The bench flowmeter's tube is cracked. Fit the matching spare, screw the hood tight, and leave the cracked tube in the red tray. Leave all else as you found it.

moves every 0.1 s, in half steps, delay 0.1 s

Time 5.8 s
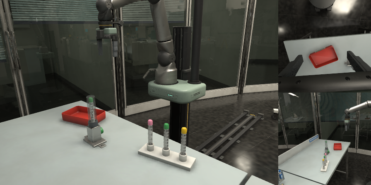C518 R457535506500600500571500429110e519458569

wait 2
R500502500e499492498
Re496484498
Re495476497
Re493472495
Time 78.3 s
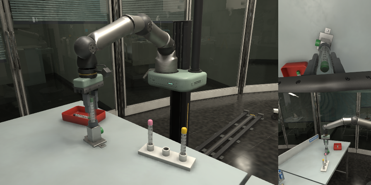C518 R451577429500600500447500415031e499500503

R500500500500608500500
R500500500500608500500
R500500500500602500500
R500500500500592500500
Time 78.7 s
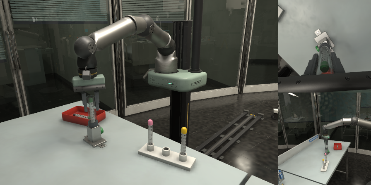C518 R451577429500600500402500481031e502501502

R500500500500578500500
R500500500500562500500
R500500500500540500500
R500500500500518500500
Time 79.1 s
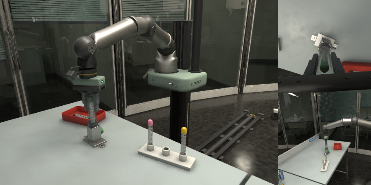C518 R451577429500600500406500533031e503501501

hold
hold
R501500502500504500535
hold
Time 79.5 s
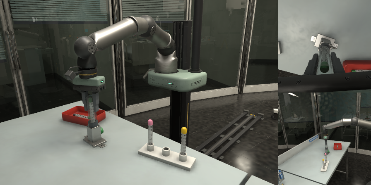C518 R451577429500600500407500536032e504502501

hold
hold
R500494500
R501468504
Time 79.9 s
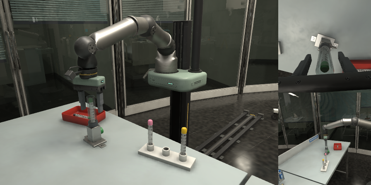C518 R451577429500600500407500537066e504501501

R503436508
R506412511
R508402514
R515406526e526440520
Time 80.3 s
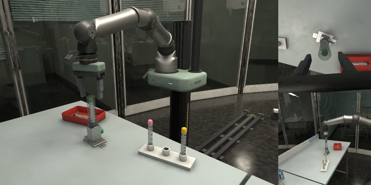C518 R452562431500600500407500537066e505495503

R520422535e536434523
R521446534
R514470527
R508490514
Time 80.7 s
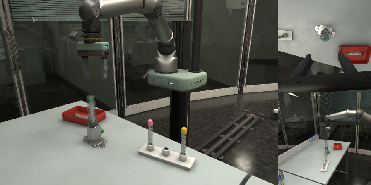C518 R456547438500600499407500537066e512481508

R502498503
hold
hold
R500500500
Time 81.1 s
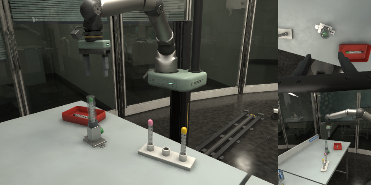C518 R456546439500600500407500537066e513478509

hold
hold
hold
hold
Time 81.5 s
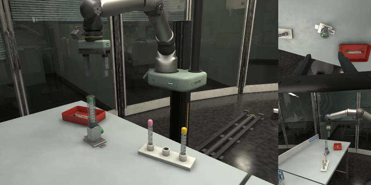C518 R456546439500600500407500537066e513479509

hold
hold
hold
hold
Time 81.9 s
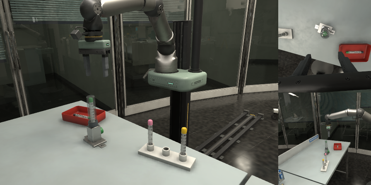C518 R456546439500600500407500537066e513479509

done
